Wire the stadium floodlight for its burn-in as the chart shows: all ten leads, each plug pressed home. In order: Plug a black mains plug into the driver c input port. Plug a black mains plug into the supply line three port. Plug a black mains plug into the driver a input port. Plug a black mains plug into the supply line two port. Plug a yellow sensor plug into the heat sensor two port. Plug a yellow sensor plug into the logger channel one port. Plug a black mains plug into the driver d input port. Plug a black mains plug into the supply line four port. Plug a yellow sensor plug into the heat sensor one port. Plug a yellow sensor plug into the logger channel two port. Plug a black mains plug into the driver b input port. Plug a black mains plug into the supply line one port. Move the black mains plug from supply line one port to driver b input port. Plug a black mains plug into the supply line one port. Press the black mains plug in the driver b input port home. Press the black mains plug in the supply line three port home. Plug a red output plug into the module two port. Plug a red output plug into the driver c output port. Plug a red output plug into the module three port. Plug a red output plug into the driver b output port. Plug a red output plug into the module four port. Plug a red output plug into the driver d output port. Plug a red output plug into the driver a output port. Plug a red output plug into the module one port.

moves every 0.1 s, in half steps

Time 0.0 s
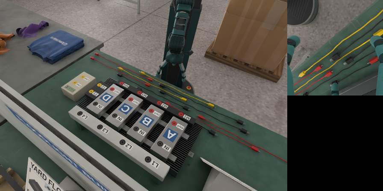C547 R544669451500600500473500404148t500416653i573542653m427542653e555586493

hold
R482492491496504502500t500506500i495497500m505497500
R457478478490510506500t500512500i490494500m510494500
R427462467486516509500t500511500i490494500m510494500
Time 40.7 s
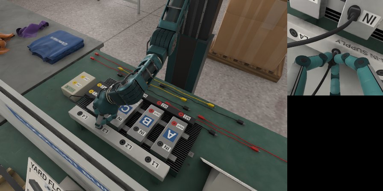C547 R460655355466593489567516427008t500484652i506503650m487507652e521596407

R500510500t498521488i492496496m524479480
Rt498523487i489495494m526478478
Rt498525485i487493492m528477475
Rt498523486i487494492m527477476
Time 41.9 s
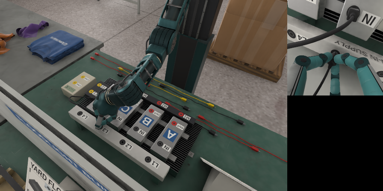C547 R460657355468594490567515427007t500485652i505503650m487507652e519593406

Rt498523486i489495494m526477477
R500508500t499513493i494497497m516487489
R500504500t500501500i499500500m502499500
R500502500498500500500t500499500i501500500m499500500
R500502502t500499500i501501500m499501500
R500502502t500499499i502501500m499501499
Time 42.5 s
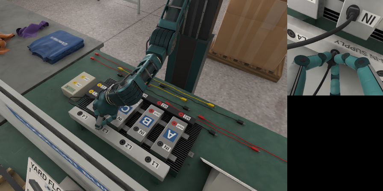C547 R460656355468594489567514427011t500482652i506504650m485509653e520595407

R500500502t500498499i503502500m499501499
R500498500t500494500i510506501m496502499
Rt500494501i511506502m495503500
R500498500t500497501m496502500
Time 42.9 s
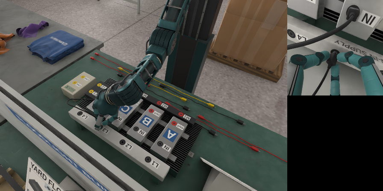C547 R460656355468594489567514427020t500479652i512507650m483510652e520595407

Ri505503501
Rt500501500i503502501
hold
hold
R498494500504488492500m501500500
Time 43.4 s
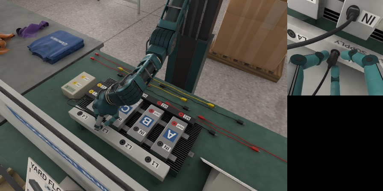C547 R460656355468594489567514427029t500477652i519511652m480512652e520595407

R496486500509474486500
R494484500513466480500
R494486500515460479500
R492484498515458477500
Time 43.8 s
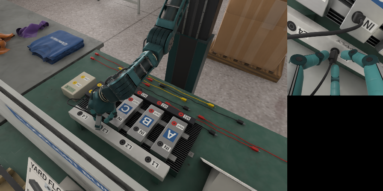C547 R459654355482598492583510445028t500477652i519511652m480511652e517594407

R490486496515458477500
R488492496513462478500
R488496498511468482500t500503500i498499500m502499500
R494498500506482490500t500505500i496498500m504498500
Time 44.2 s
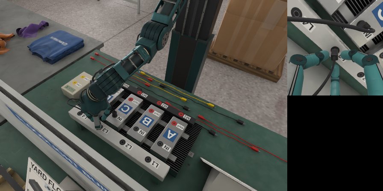C547 R458652355499600499596501471028t500478652i519511652m481511652e511587405

Rt500505500
R500500500t500505500i496498500m504498500
Rt500505500i496498500m504498500
Rt500505500i496498500m504498500
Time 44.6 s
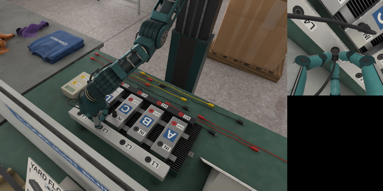C547 R457652355500600500596500473017t500484653i515509653m485509652e510586405

Rt500505500i496497500m504498500
Rt500505500i496497500m504498500
Rt500505500i495497500m504498500
Rt500505500i495497500m504498500
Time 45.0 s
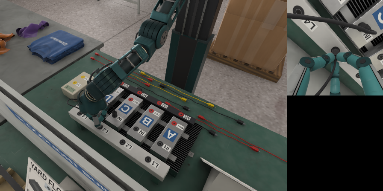C547 R457652355500600500596500473006t500490653i510506653m489506652e510586405

Rt500501500i499500500m502499500
Rt500506497i492495495m507496496
Rt500512494i485491491m514492492
hold
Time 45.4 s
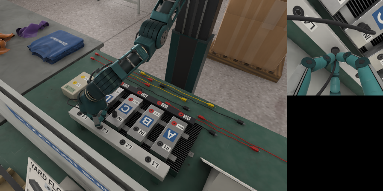C547 R457652355500600500596500473004t500491653i510506653m490505653e510586405

Rt500512494
Rt500511494
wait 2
R500504500t500515491i480488486m518490488
R498506500t500518490i477487484m521488486
R498510500t500519489i475486482m523487484
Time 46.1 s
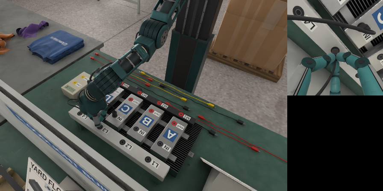C547 R457652355500600500596500473004t500491653i510506654m491505653e510586405

R500514500t500522487i473484479m525485481
R500514500t500524485i470483476m528484478
Rt500525484i469482475m529483477
R498514500
